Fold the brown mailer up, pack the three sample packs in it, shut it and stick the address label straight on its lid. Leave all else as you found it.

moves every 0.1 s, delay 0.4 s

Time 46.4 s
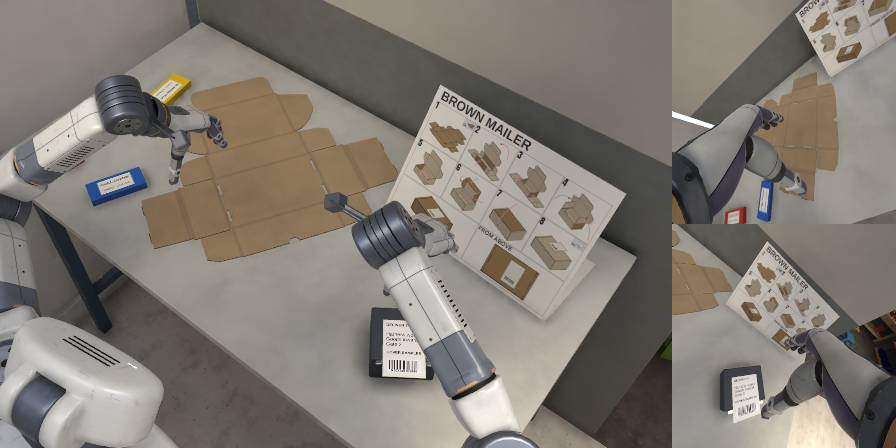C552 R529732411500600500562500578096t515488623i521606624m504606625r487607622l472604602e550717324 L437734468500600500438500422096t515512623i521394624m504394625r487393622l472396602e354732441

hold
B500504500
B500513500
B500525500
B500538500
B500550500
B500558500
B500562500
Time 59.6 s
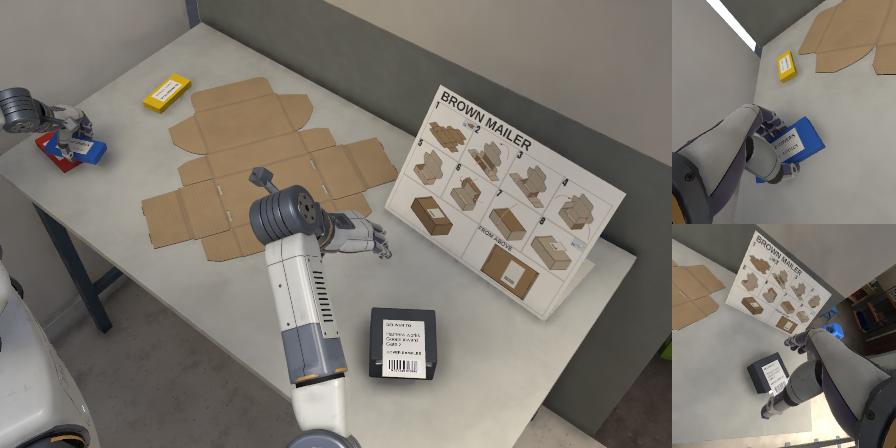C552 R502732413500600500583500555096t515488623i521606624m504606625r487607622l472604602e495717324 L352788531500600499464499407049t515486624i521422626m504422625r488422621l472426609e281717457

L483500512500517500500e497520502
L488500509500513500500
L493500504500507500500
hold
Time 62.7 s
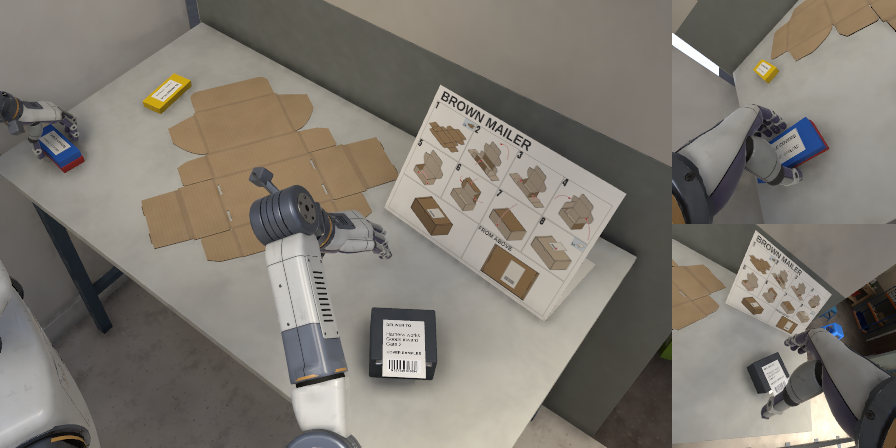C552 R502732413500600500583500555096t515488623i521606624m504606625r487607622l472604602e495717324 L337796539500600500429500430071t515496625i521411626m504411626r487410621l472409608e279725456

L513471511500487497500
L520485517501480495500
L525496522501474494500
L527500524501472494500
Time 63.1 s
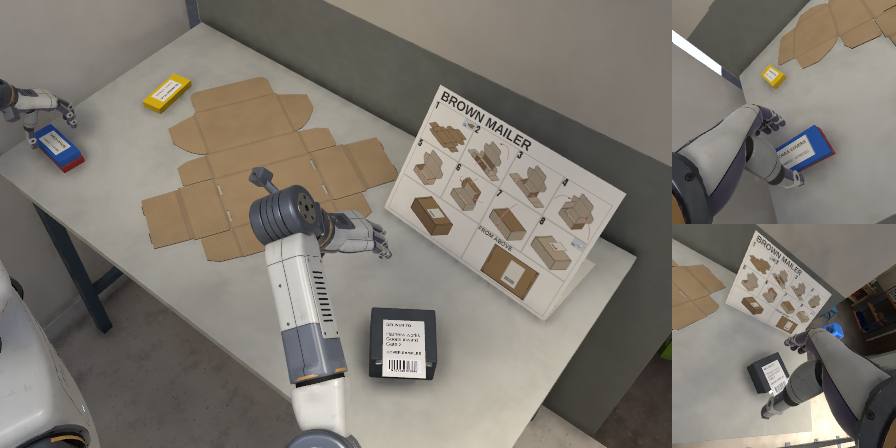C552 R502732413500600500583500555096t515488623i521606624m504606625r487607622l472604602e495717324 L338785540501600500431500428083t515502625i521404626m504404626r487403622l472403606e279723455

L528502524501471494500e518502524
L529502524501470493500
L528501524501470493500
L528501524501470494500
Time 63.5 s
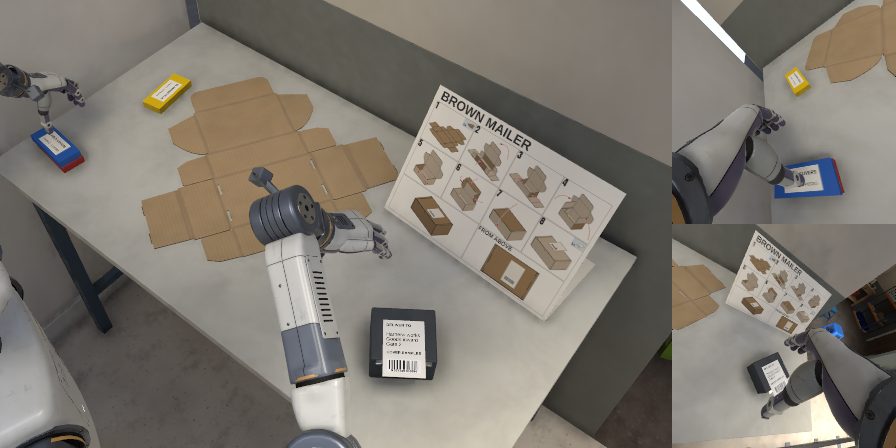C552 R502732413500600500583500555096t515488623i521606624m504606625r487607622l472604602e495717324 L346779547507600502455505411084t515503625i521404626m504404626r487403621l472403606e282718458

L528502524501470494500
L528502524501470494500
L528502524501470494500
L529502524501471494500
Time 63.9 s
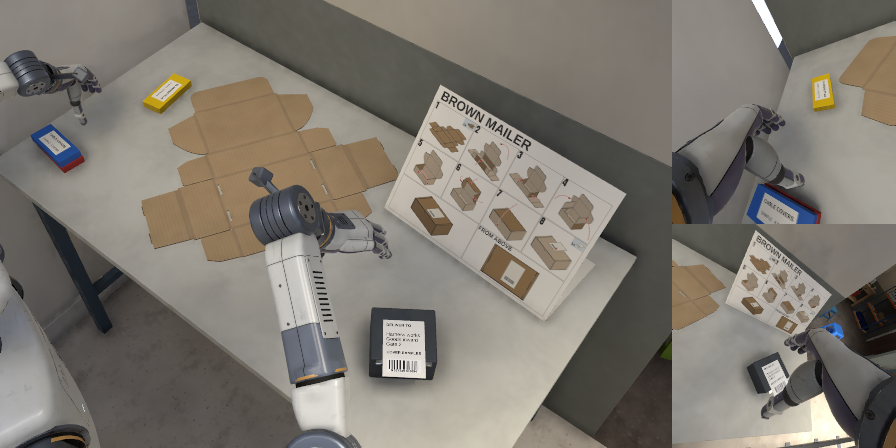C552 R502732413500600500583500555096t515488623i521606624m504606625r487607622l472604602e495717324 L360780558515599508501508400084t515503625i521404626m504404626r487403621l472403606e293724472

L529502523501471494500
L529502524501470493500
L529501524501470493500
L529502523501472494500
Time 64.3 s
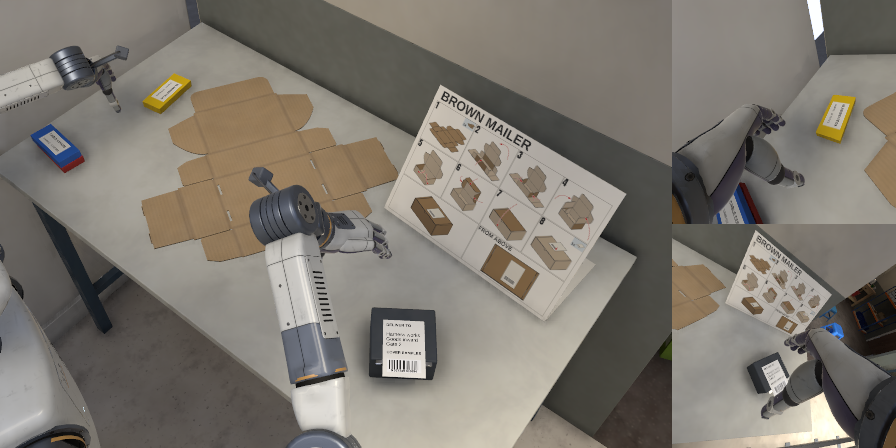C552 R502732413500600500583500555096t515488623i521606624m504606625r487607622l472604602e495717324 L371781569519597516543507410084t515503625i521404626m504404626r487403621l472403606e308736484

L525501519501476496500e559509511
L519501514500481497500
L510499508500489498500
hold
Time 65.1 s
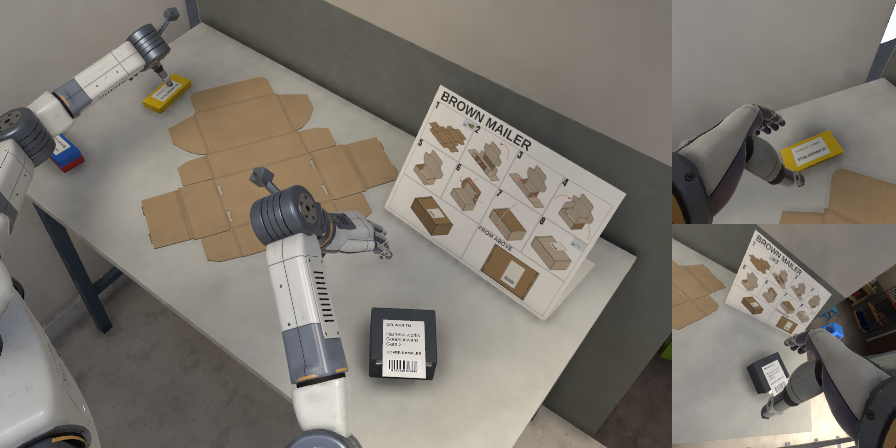C552 R502732413500600500583500555096t515488623i521606624m504606625r487607622l472604602e495717324 L388781583518594529586499450084t515503625i521404626m504404626r487403621l472403606e346748495

L504518506t500491500
L505527508t500496500i500504500r500505500
L505530509t500497500i500504500m500505500r500505500l500504502
L504530505t500498500i500504500
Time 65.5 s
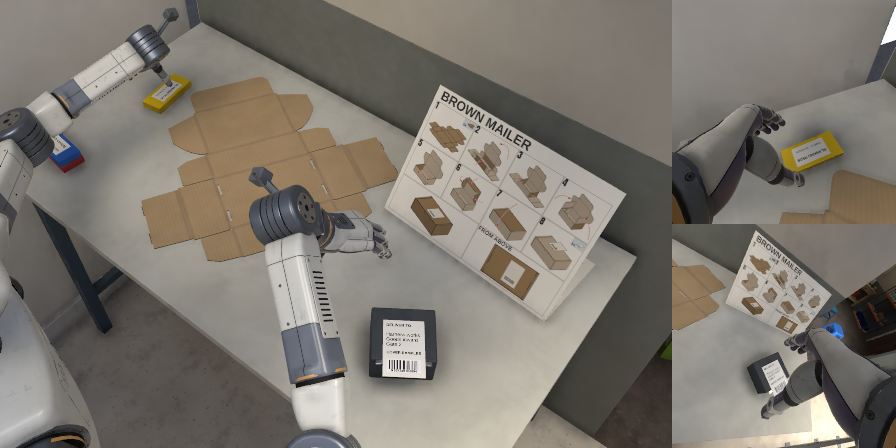C552 R502732413500600500583500555096t515488623i521606624m504606625r487607622l472604602e495717324 L388781583518594529586500449084t515503625i521404626m504404626r487403621l472403606e345748495

L501526502t500500499i500499500m500500499
L500520500t500495500i500502500m500501500
L499515500t500499500m500501500
L500508500t500494500i500504500m500503500
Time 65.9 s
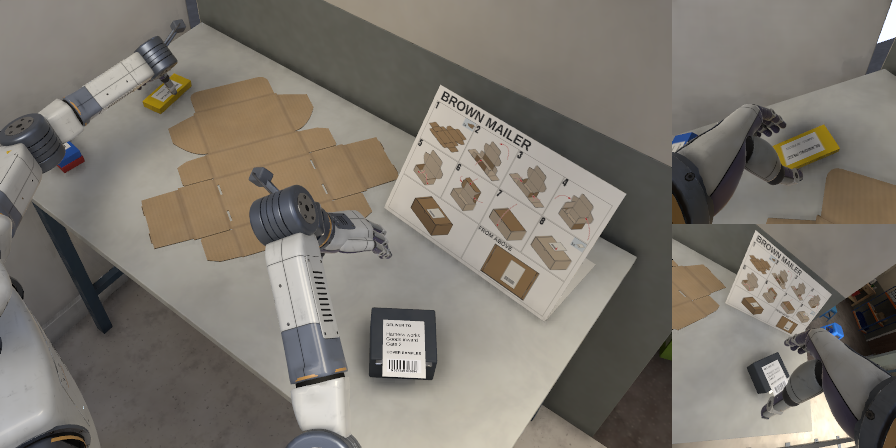C552 R502732413500600500583500555096t515488623i521606624m504606625r487607622l472604602e495717324 L390793586518594529586500449071t515496625i521410626m504410626r487410621l472408608e350751494

Lt500501500i500501500m500501500
hold
hold
Lt500496500i500504500m500505500r500505500l501506500
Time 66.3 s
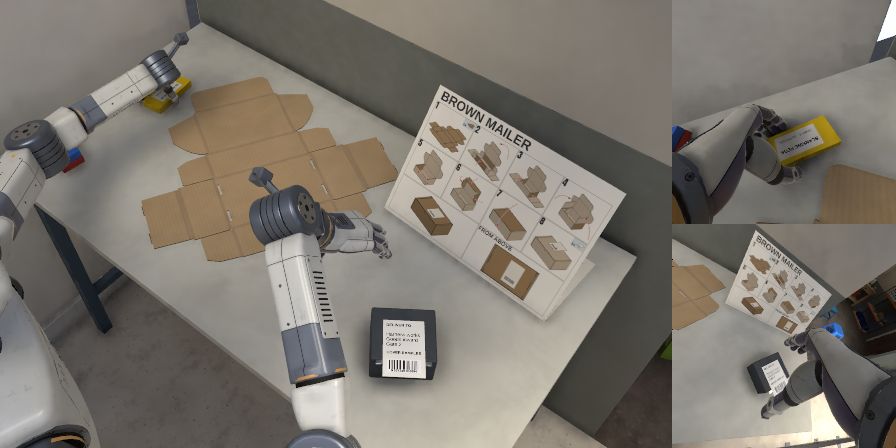C552 R502732413500600500583500555096t515488623i521606624m504606625r487607622l472604602e495717324 L390801586518594529586500449065t515493625i521412626m504412625r488412621l472410609e351755494

hold
Li500504500m500505500r500505500l500505500
Lt500496500i500504500m500505500r500505500l500505500
Lt500496500i500505500m500505500r500505500l500506500
Li500505500m500505500r500505500
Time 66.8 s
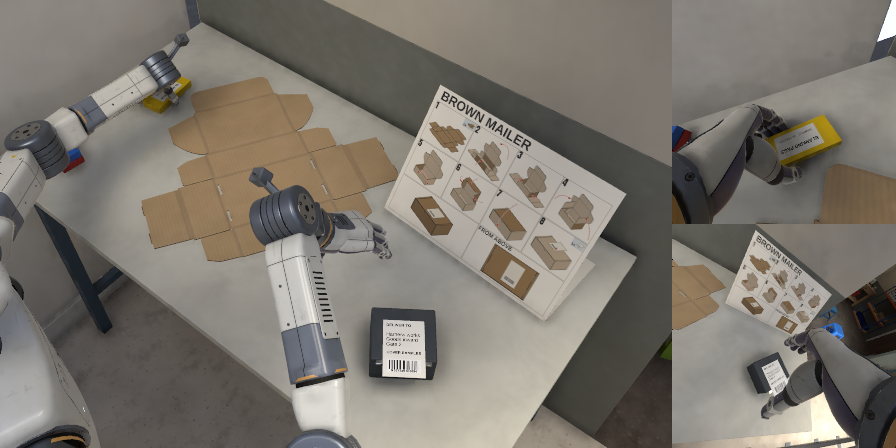C552 R502732413500600500583500555096t515488623i521606624m504606625r487607622l472604602e495717324 L390801586518594529586500449059t515490625i521416626m504416625r488414621l473415609e351755494

Lt500501500i500505500m500499500r499505500l500505500
Lt500496500i500502500m500501500r499506500l500502500
Lt500486498i500505499m500503499
Lt501476496i500509498m500506498r500502501
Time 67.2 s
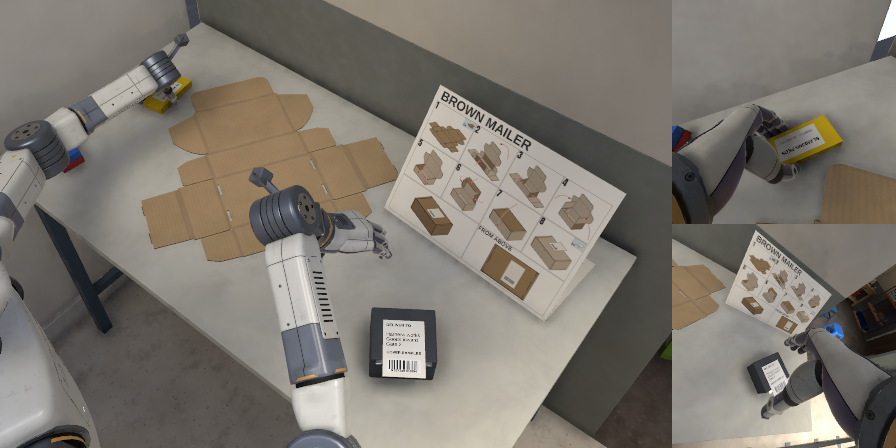C552 R502732413500600500583500555096t515488623i521606624m504606625r487607622l472604602e495717324 L390801586518594529586500449053t515488625i521420626m504420625r488418621l473421609e351755494

Lt501475496i500511499m500506499r500501500
Lt500476495i500513498m500508498r500502500l500502500
Lm500508499
Li500514498
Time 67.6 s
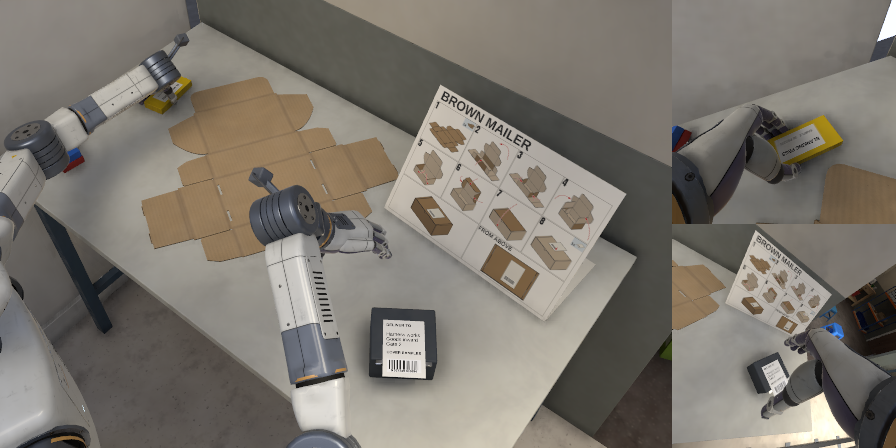C552 R502732413500600500583500555096t515488623i521606624m504606625r487607622l472604602e495717324 L390801586518594529586500449050t516486624i521421625m504421625r487422621l473423609e351755494

Ll501502500
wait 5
L500489500
L500476500
L498462499500502500500t499476495i500513498r501502500l500502500
L494458496500505500500e482482503
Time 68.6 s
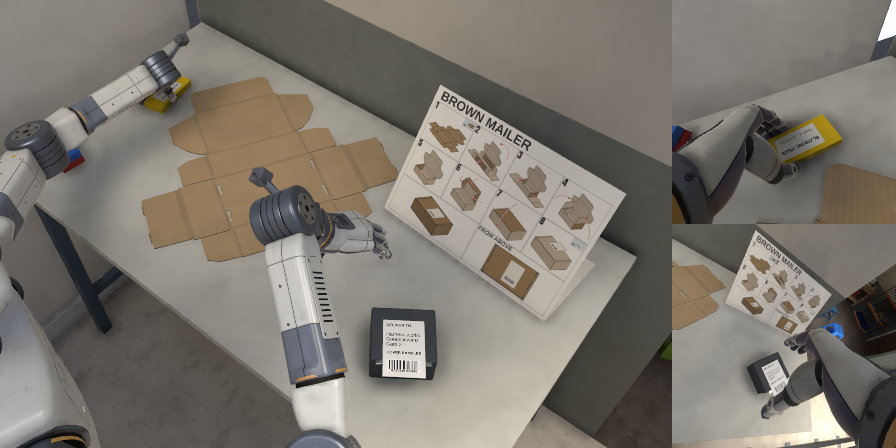C552 R502732413500600500583500555096t515488623i521606624m504606625r487607622l472604602e495717324 L390801586517594529586500449049t516486624i521421625m504422625r487422621l473423609e351755494

L485466491500512500500e461486500
L477480486500519500500e443489495
L470492481500525500500
L467497478500529499500
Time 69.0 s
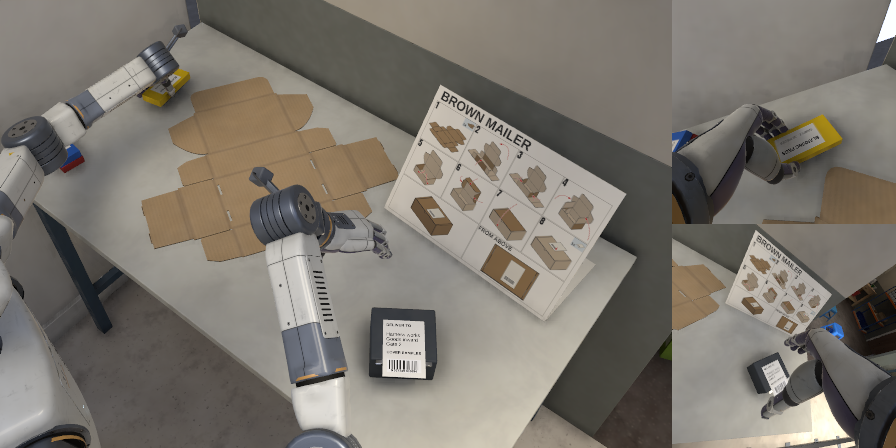C552 R502732413500600500583500555096t515488623i521606624m504606625r487607622l472604602e495717324 L390792586518594529586500448049t516486624i521421625m504422625r487422622l473424609e350752494

L466499476500530499500
L466498476500531500500t498476495l501502500
L467498476499531500500
L467499476499531499500
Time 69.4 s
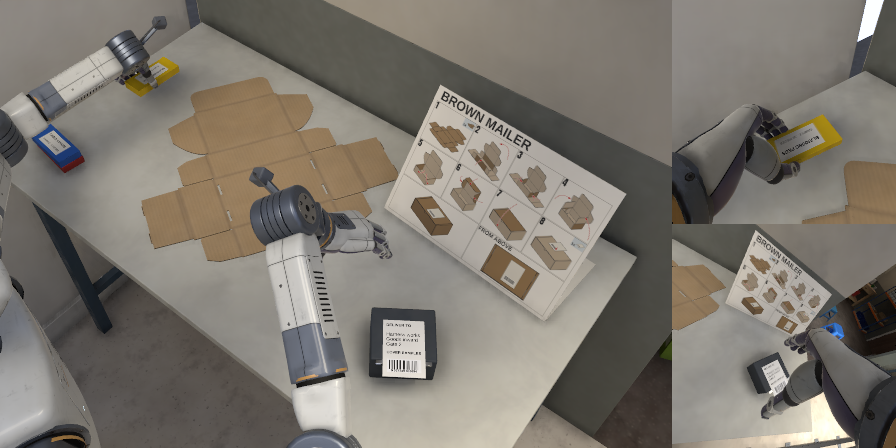C552 R502732413500600500583500555096t515488623i521606624m504606625r487607622l472604602e495717324 L380782579525594523567500426049t516486624i521421625m504422625r488422622l472424609e321744490

L467499477499531499500e465467469
L466499477500530499500e471479472
L467498478500529499500
L468498480500529499500
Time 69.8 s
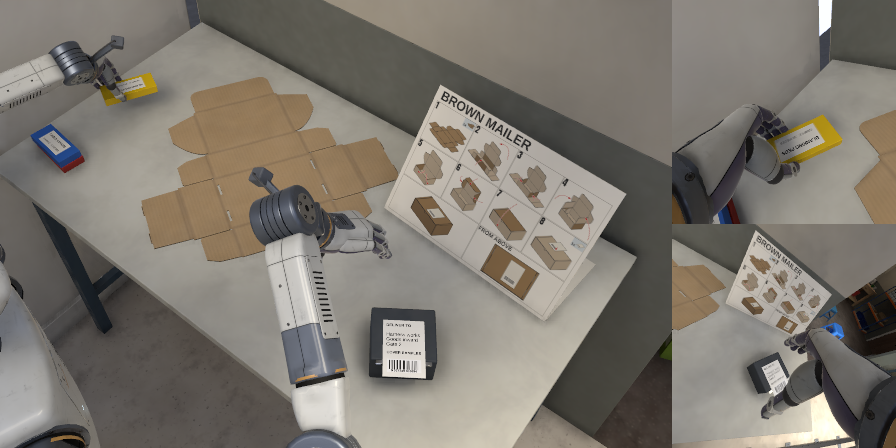C552 R502732413500600500583500555096t515488623i521606624m504606625r487607622l472604602e495717324 L367782569532594510529500404049t515486624i521422625m504422625r488422622l473423609e299728478

L468499480500529500500
L468499479500530499500
L467499477500531499500
L469499478500530499500
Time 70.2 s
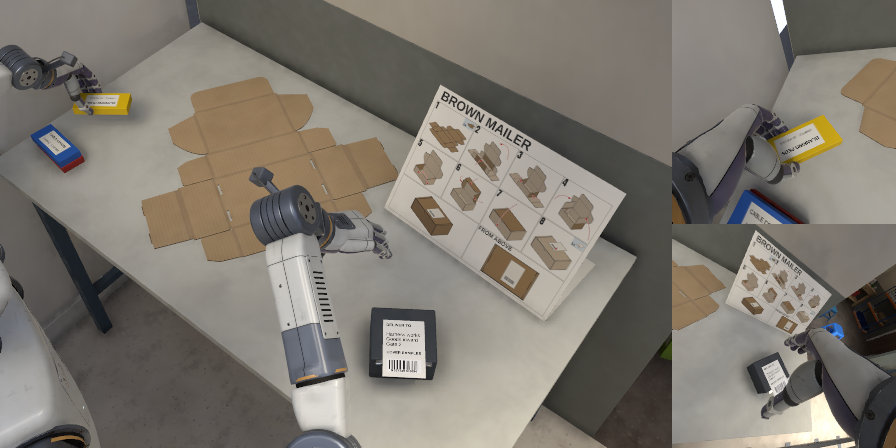C552 R502732413500600500583500555096t515488623i521606624m504606625r487607622l472604602e495717324 L353782559534594495487499401049t515486624i521422625m504422625r488422622l473423609e289722467

L473499481500526500500
L480499486500520500500
L489500492500511500500
L496500497
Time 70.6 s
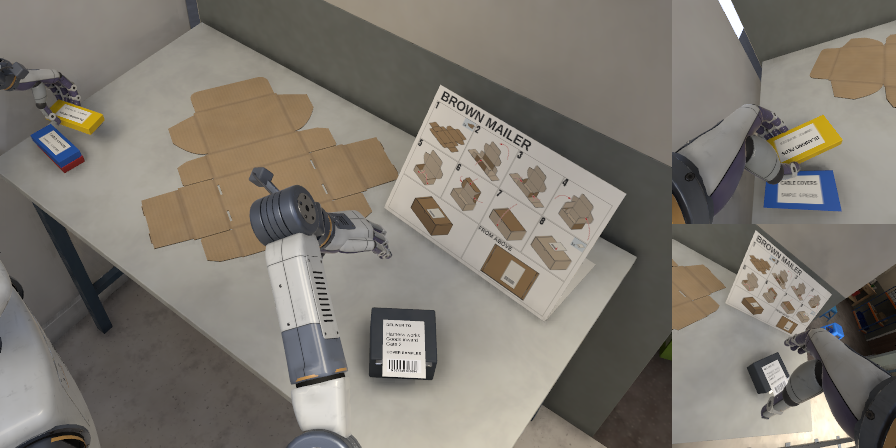C552 R502732413500600500583500555096t515488623i521606624m504606625r487607622l472604602e495717324 L340781549529594482447500415049t515486624i521422625m504422625r488422622l473423609e283727462

hold
hold
L499510502499501500500
L498519503499503501500
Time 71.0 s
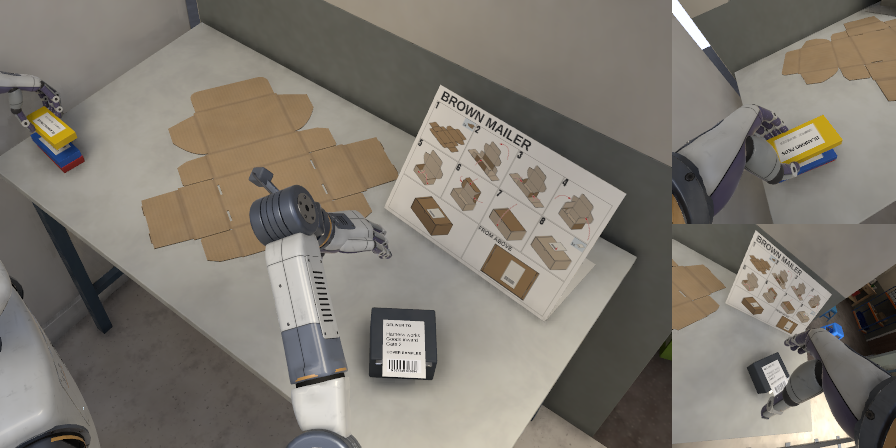C552 R502732413500600500583500555096t515488623i521606624m504606625r487607622l472604602e495717324 L333781544524594476429500430049t515486624i521422625m504422625r488422622l473423609e283729462

L499520502
L499514501
L500508500
L500502500
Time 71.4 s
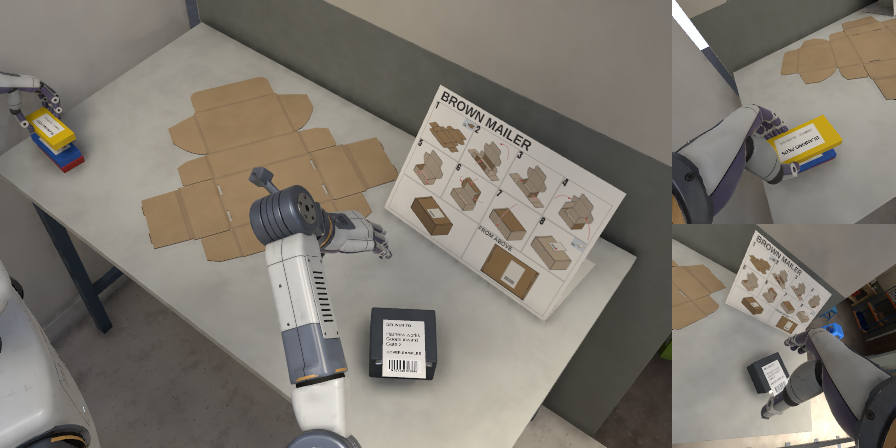C552 R502732413500600500583500555096t515488623i521606624m504606625r487607622l472604602e495717324 L333782544524594475428500430049t515486624i521422625m504422625r488422622l473423609e283730462

L500500500
hold
Lt499482497i500510499m501506499l501502500
Lt500494500i500503500m500502500r500501500l500501500
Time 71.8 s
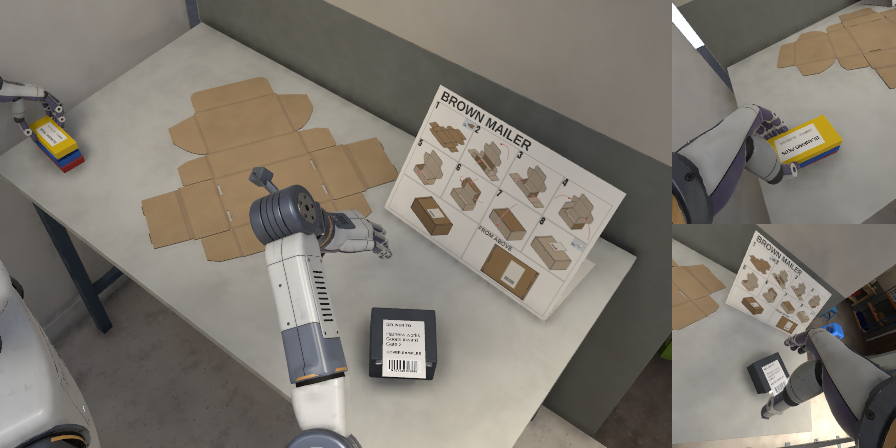C552 R502732413500600500583500555096t515488623i521606624m504606625r487607622l472604602e495717324 L332789544523594474427499432049t515486624i521422625m504422625r488422622l473423609e284731464

Lt500501500i500499500m500499500r500499500l500499500
Lt500503500i500497500m500497500r500496500l500497500
Lt500504500i500495500m500494500r500494500l501496500
Lt500510500i500488500m500489500r500490500l500485499
Lt500508500i500492500m500492500l500487499
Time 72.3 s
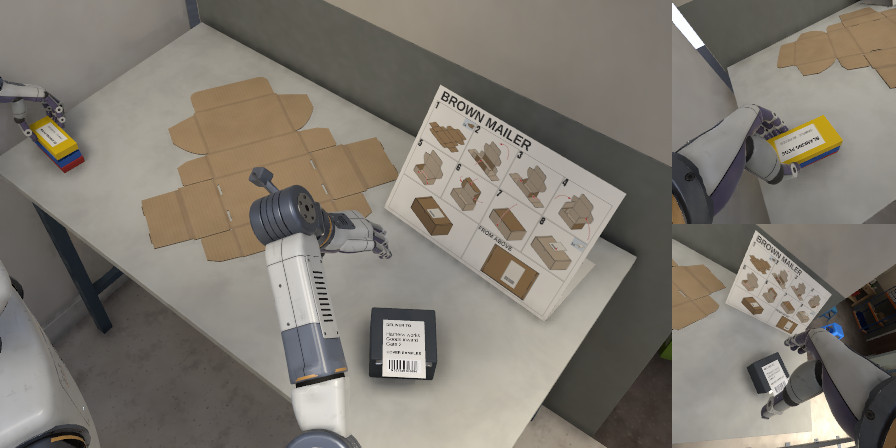C552 R502732413500600500583500555096t515488623i521606624m504606625r487607622l472604602e495717324 L332789544523594474427499432052t516488624i521421626m504421626r488422622l473423609e284731464

Lt500504500l500492499
Ll500499500
hold
hold
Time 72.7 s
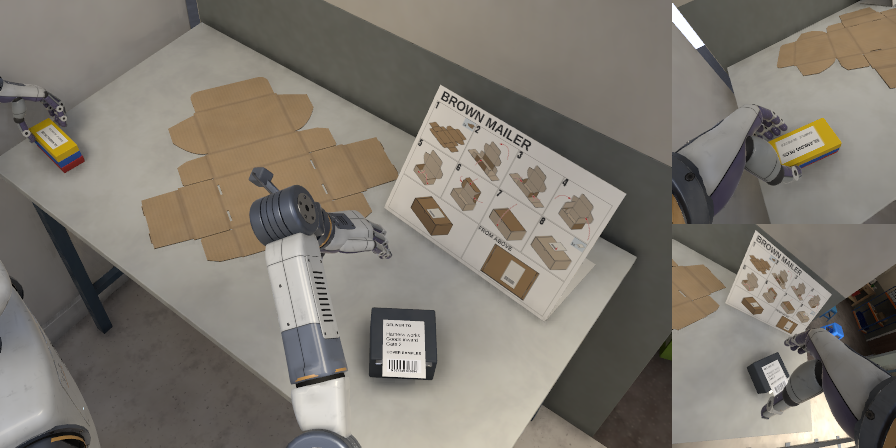C552 R502732413500600500583500555096t515488623i521606624m504606625r487607622l472604602e495717324 L332789544523594474427499432067t515494625i521412626m504413626r488413622l473412609e284731464

hold
R500498500 L500499500
R500494500e500494500 L500494500e499495499
R500487500e500487500 L500487500e499488499
R500480500e500480500 L500480500e500481500
R500475500e500477500 L500475500e500477499
R500471500e499474501 L500471500e499475499
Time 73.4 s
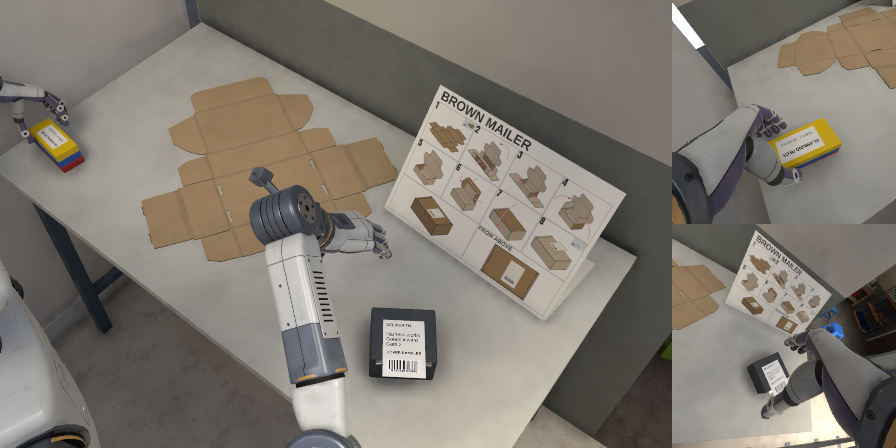C552 R502732413500600500583500555096t515488623i521606624m504606625r487607622l472604602e495717324 L332789544523594474427499432070t515496624i521411626m504411626r488411622l472408608e284731464

R500474500e499476501 L500474500e499477499
R500479500e500479500 L500479500e500480499
R500480500e500480500 L500481500e500479500
R500479500e500479500 L500480500e500479500
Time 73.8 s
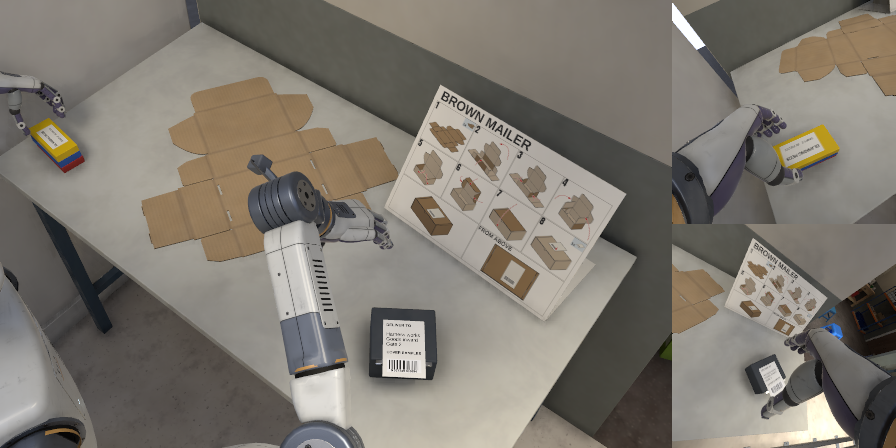C552 R502724413500600500583500555096t515488623i521606624m504606625r487607622l472604602e495710324 L332781544523594474427499432070t515496624i521411626m504411626r488411622l472408608e284724464

R500479500e500479500 L500478500e500479500
R500479500e500479500 L500478500e500479500
R500480500e500479500 L500480500e500479500
R500480500e500479500 L500480500e500479500
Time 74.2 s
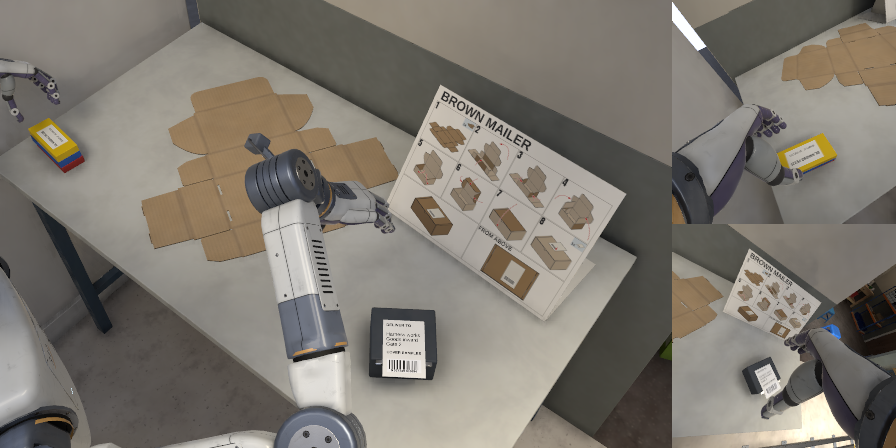C552 R502713413500600500583500555096t515488623i521606624m504606625r487607622l472604602e495698324 L332770544523594474427499432070t515496624i521411626m504411626r488411622l472408608e284713464

R500479500e500479500 L501479500e500479500
R500479500e500479500 L500479500e500479500
R500481500e500480499 L500482500e500480500
R500486500e501483499 L500486500e500481500
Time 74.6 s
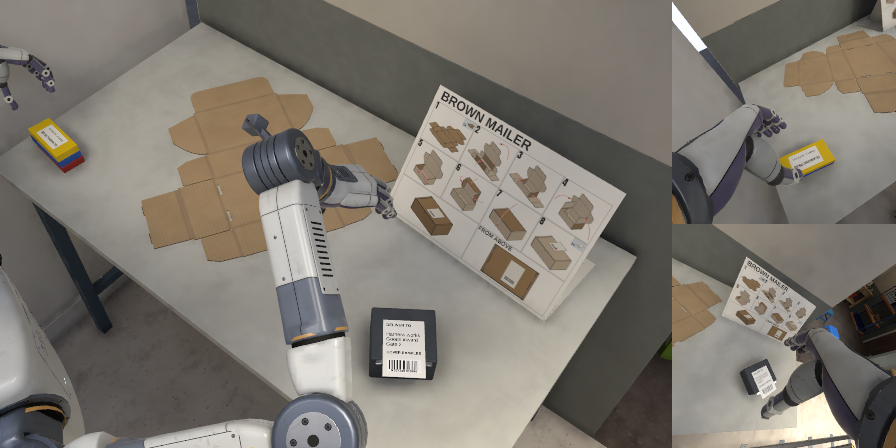C552 R502705413500600500583500555096t515488623i521606624m504606625r487607622l472604602e495689324 L332761544523594474427499432070t515496624i521411626m504411626r488411622l472408608e284704464

R500493500e501490499 L500493500e500487500
L500498500
hold
hold
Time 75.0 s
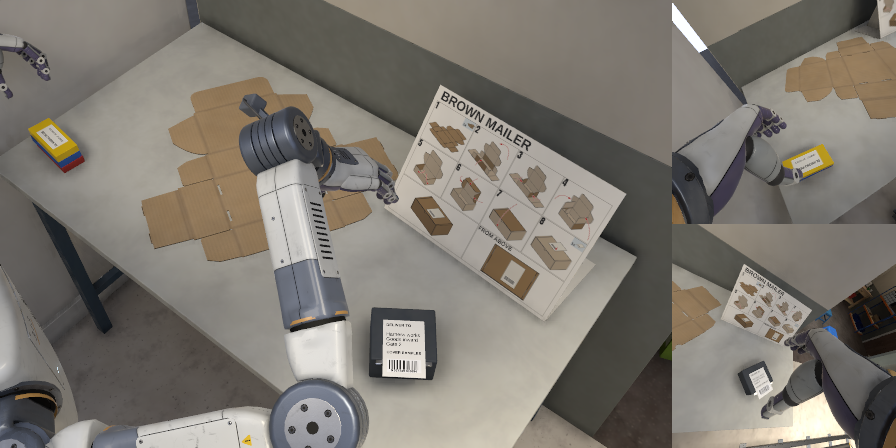C552 R502696413500600500583500555096t515488623i521606624m504606625r487607622l472604602e495681324 L332753544523594474427499432070t515496624i521411626m504411626r488411622l472408608e284696464

hold
hold
B500500502
B500500506
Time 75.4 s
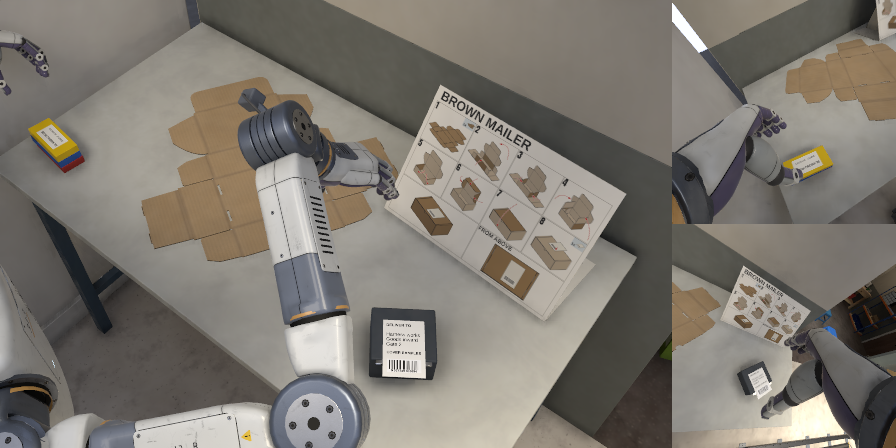C552 R502696413500600500583500555096t515488623i521606624m504606625r487607622l472604602e495681324 L332752544523594474427499432070t515496624i521411626m504411626r488411622l472408608e284695464

B500500510
B500500510
hold
hold
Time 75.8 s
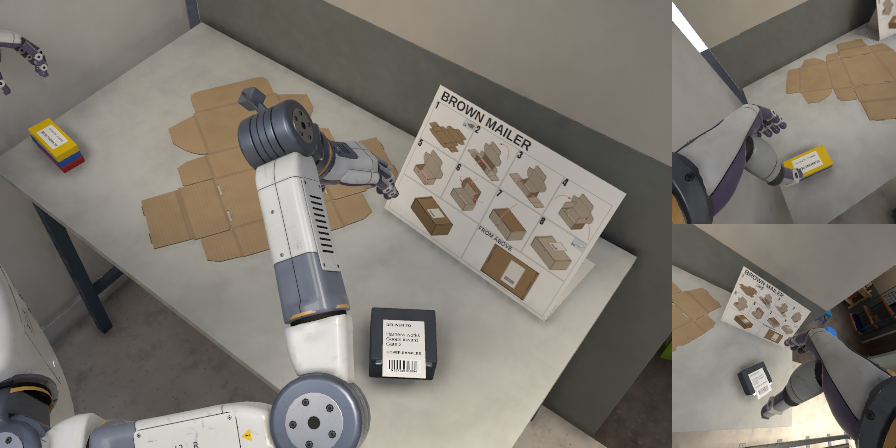C552 R501695414500600500583500556096t515488623i521606624m504606625r487607622l472604602e496680325 L331752544523594475427499431070t515496624i521411626m504411626r488411622l472408608e283695463

hold
hold
hold
hold
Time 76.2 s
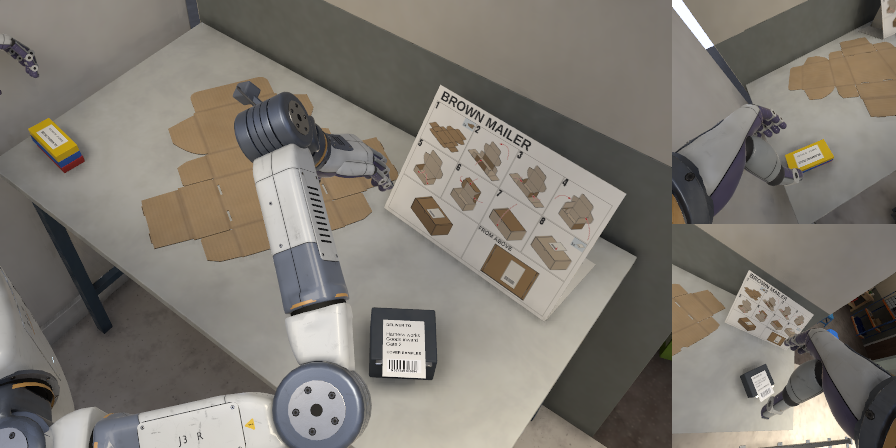C552 R500695417500600500582500557096t515488623i521606624m504606625r487607622l472604602e496680327 L327752543524594475429499430070t515496624i521411626m504411626r488411622l472408608e281695462

hold
hold
hold
hold
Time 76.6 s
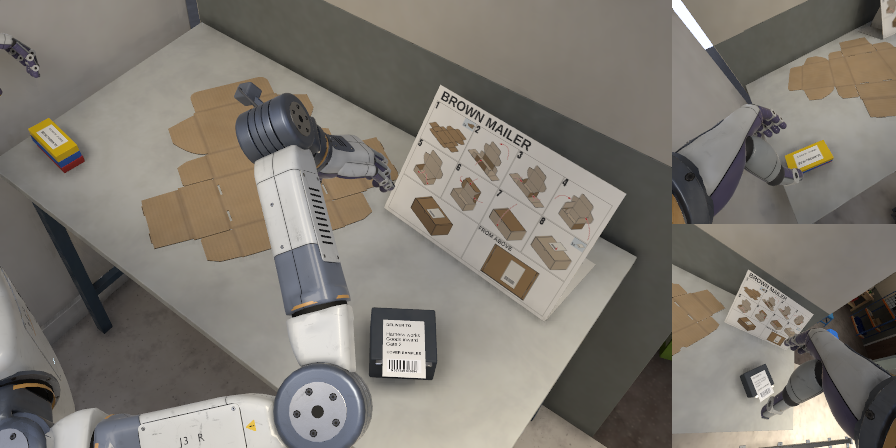C552 R500695416500600500582500557096t515488623i521606624m504606625r487607622l472604602e496680327 L327752543523594475429499430070t515496624i521411626m504411626r488411622l472408608e281695462

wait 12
R499501501
R497502503501500502500
R493505505502500505500
R489508508502500508500e500501502
R484510512503500510500e499498505
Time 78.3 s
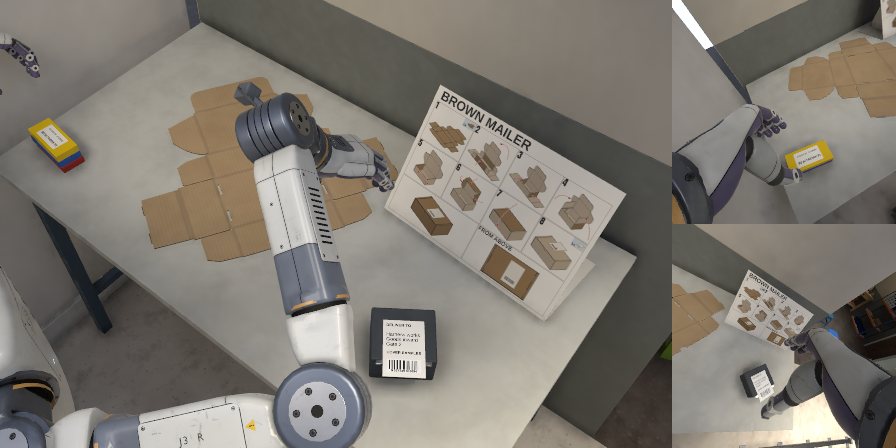C552 R500695416500600500582500557096t515488623i521606624m504606625r487607622l472604602e496680327 L327752543523594475429499430070t515496624i521411626m504411626r488411622l472408608e281695462

R480511515504501512500e499499505
R475513517504501516500e500503505
R471515518504502519500e500504506
R467515519504504522500e499502509
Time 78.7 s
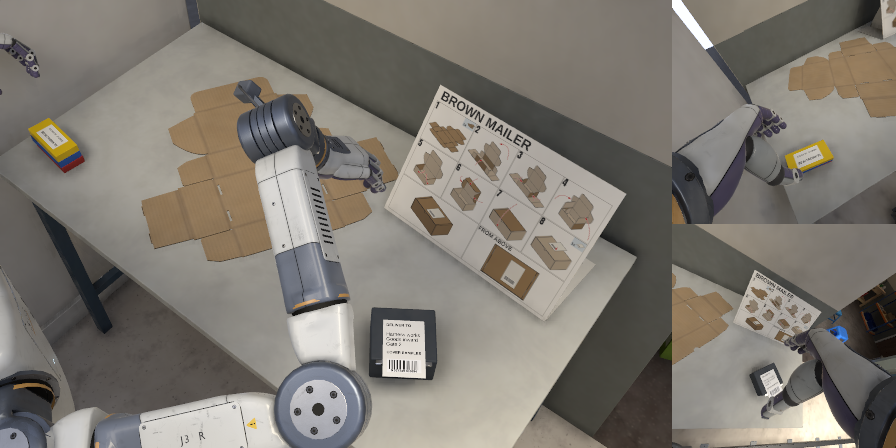C552 R497698419492600502582505557096t515488623i521606624m504606625r487607622l472604602e496681328 L327752543523594475429499430070t515496624i521411626m504411626r488411622l472408608e281695462

R463514520504505525500e499503509
R459512521504507529500e499504510
R456510521502509532500e499505511
R454508522500511535500e499506511
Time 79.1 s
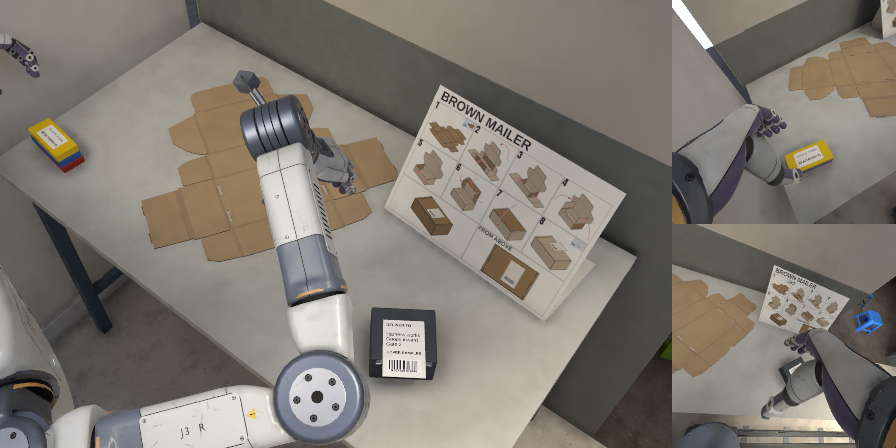C552 R485704426469595508580522556096t515488623i521606624m504606625r487607622l472604602e496682331 L327752543523594475429499430070t515496624i521411626m504411626r488411622l472408608e281694462

R453504523498513537500e498505513
R454501523496516540500e498506512
R457496523493518542500e498507512
R461493525489520544500e497507514
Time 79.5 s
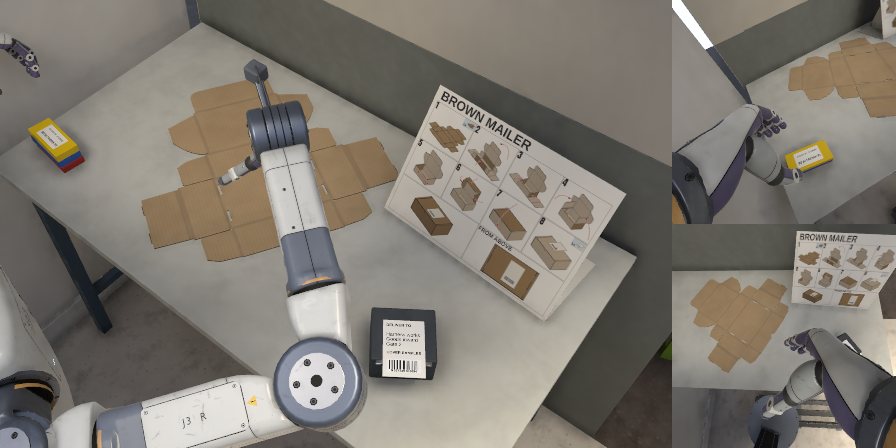C552 R463708437430569519568556547096t515488623i521606624m504606625r487607622l472604602e495683336 L327752543523594475429499430070t515496624i521411626m504411626r488411622l472408608e281694462

R466492527485522546500e496506516
R472491529482524547500e496507516
R480491532478525548500e496508515
R487494533475525549500e495508517
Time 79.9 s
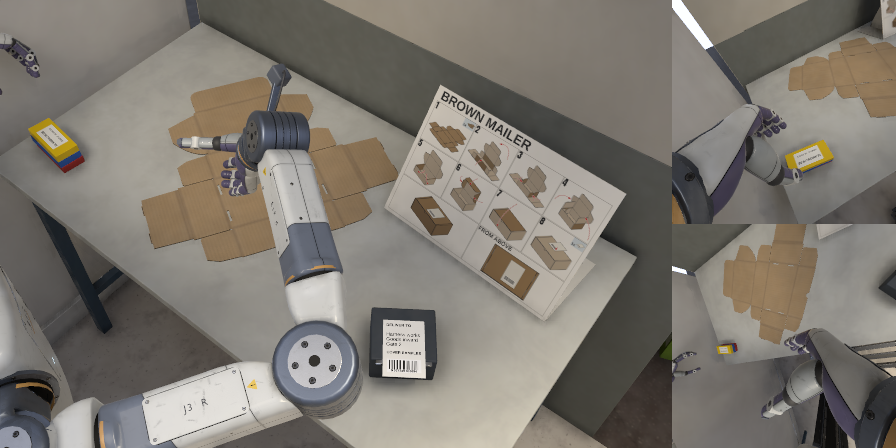C552 R444705447409522535532591527096t515488623i521606624m504606625r487607622l472604602e494686342 L327752543523594475429499430070t515496624i521411626m504411626r488411622l472408608e281694462

R494499535472526550500e495510516
R500505536469526550500e495511514
R506511537467526551500e494509515
R511518537466527551500e493509517
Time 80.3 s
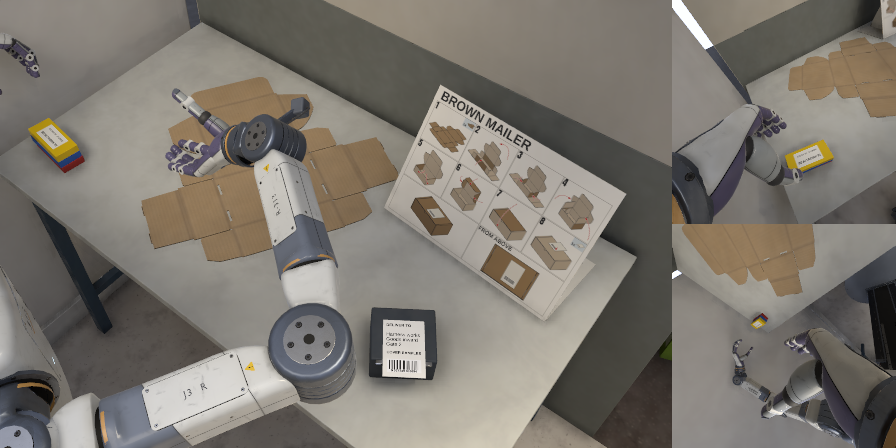C552 R435699461428479566469595496096t515488623i521606624m504606625r487607622l472604602e492689349 L327752543523594475429499430070t515496624i521411626m504411626r488411622l472408608e281695462

R515523536465529551500e493507515
R516528535465530551500
R517529533466532549500
R515527529469532545500
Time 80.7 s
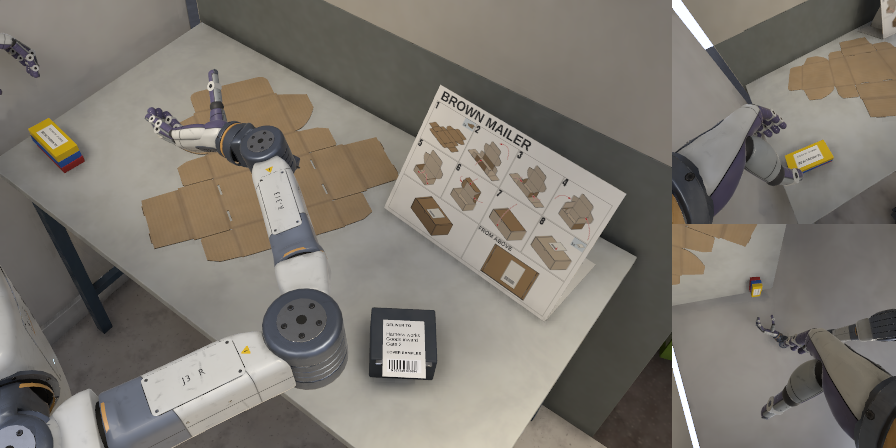C552 R438702476469479593416552484096t515488623i521606624m504606625r487607622l472604602e490691354 L327752543523594475429499430070t515496624i521411626m504411626r488411622l472408608e281695462

R512521523474531537500
R509515517479529529500
R506509511483527523500
R503505507485525519500
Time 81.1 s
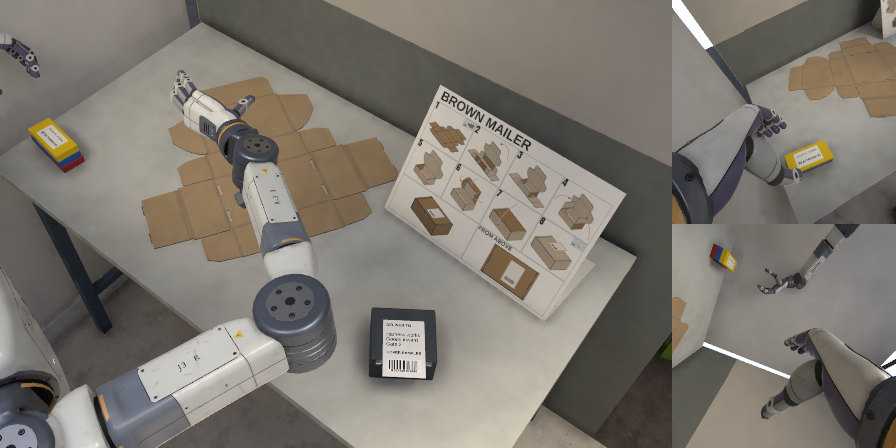C552 R448717492517529594406477524096t515488623i521606624m504606625r487607622l472604602e485695363 L328752543523594475429499430070t515496624i521411626m504411626r488411622l472408608e281694462

R502503503486523516500
R501502500487522515500e490500512
R500505497488521514500
R500509494488521514500
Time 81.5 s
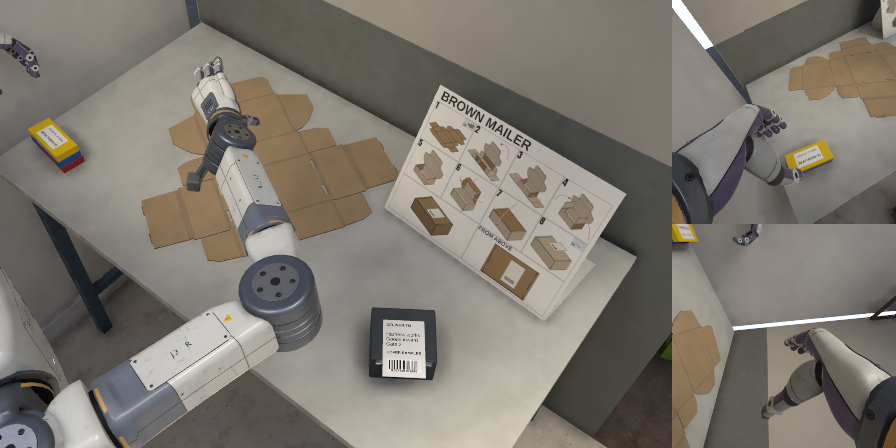C552 R451723496532559574432459561096t515488623i521606624m504606625r487607622l472604602e482694369 L327752543523594475429499430070t515496624i521411626m504411626r488411622l472408608e281694462

R501511492487521514500e490506512
R501516491487520515500
R501520490487520515500
R502525489487520516500
